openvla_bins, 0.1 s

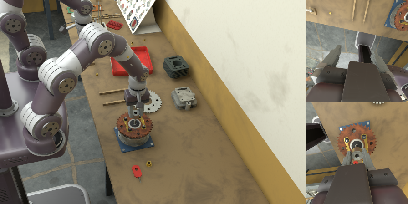R -73 46 1451, -9 72 69, 94 -16 29, 33. L -288 -213 1478, -8 72 69, 32 68 -66, 94. Base. Camera 1199, 9 -72 -69

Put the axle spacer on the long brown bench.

137 132 118 126 141 140 0 128 128 128 128 128 128 255 128 128 128
